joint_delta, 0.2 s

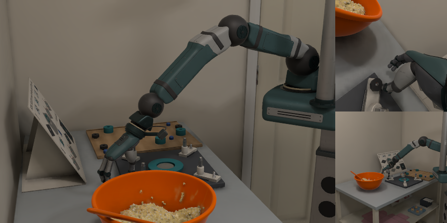R joints -61 63 68 12 0, 404 642 48, 0 1 -100, 49 87 1, 51, tips 12 13 124, 24 79 125, 7 79 125. Torso joints 712. Base. Camera -314 1590 606, 48 -83 -28, -86 -50 0

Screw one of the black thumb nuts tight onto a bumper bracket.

R505494514493500506t503495500i500500500m500499500
